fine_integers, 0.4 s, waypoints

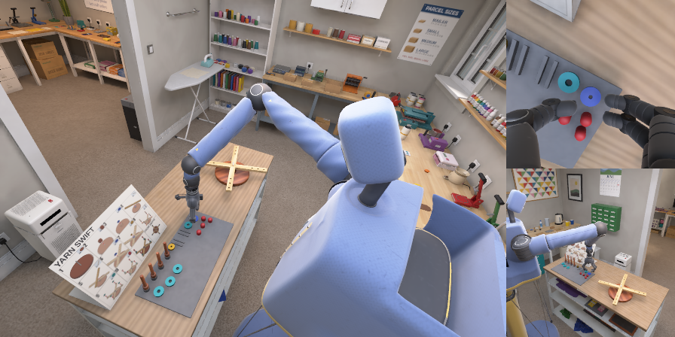R 719 -32 52, -1 0 -100, 70 -71 0, 40, tips 0 -32 159, 15 30 160, -15 30 160. Base. Camera 89 475 1093, 40 -65 -65, -78 -61 13
71941,-3156,5223,-29064,-11888,119,4006,0,-3219,15870,1517,3031,15984,-1517,3044,15976,0,0,0

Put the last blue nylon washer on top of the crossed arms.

71834,-3243,784,-29079,-11847,83,3990,0,-3205,15872,1517,3009,15989,-1517,3022,15981,0,1,0
